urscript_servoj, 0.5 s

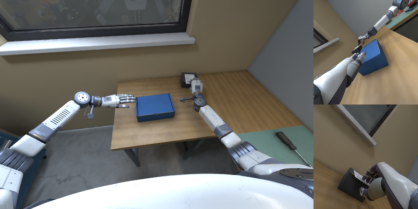R joints 20 28 -24 76 -63 -25 97, 717 -338 937, 77 -15 -62, 61 -12 78, 22, tips 15 28 124, 21 65 126, 4 65 125, -13 65 121, -28 67 109. L joints 38 45 -48 85 106 -53 -66, 553 157 930, 9 -33 -94, -25 90 -34, 29, tips 55 -104 74, 27 -143 96, 4 -153 102, -17 -145 97, -39 -121 88. Torso joints 797. Base. Head -7 52. Camera 125 -9 1502, 61 -7 -79, -12 -99 0
servoj([0.3439, 0.4899, -0.4266, 1.3324, -1.1030, -0.4433, 1.7005]) # right
rq_move(197) # right
set_thumb([0.015, 0.028, 0.124]) # right
set_index([0.021, 0.065, 0.126]) # right
set_middle([0.004, 0.065, 0.125]) # right
set_ring([-0.013, 0.065, 0.121]) # right
set_little([-0.028, 0.067, 0.109]) # right
servoj([0.6587, 0.7871, -0.8458, 1.4883, 1.8575, -0.9165, -1.1498]) # left
rq_move(178) # left
set_thumb([0.055, -0.104, 0.074]) # left
set_index([0.027, -0.143, 0.096]) # left
set_middle([0.004, -0.153, 0.102]) # left
set_ring([-0.017, -0.145, 0.097]) # left
set_little([-0.039, -0.121, 0.088]) # left
set_torso([0.797])
set_base([0.000, 0.000, 0.0000])
set_head([-0.1171, 0.9088])

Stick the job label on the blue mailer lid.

servoj([0.4164, 0.4668, -0.4405, 1.2280, -1.1565, -0.4096, 1.7595]) # right
rq_move(245) # right
set_thumb([0.015, 0.036, 0.124]) # right
set_index([0.021, 0.053, 0.126]) # right
set_middle([0.004, 0.055, 0.125]) # right
set_ring([-0.013, 0.056, 0.122]) # right
set_little([-0.028, 0.057, 0.109]) # right
servoj([0.6580, 0.7867, -0.8455, 1.4873, 1.8584, -0.9164, -1.1515]) # left
rq_move(177) # left
set_index([0.027, -0.144, 0.096]) # left
set_little([-0.040, -0.123, 0.085]) # left
set_base([0.000, 0.000, -0.0003])
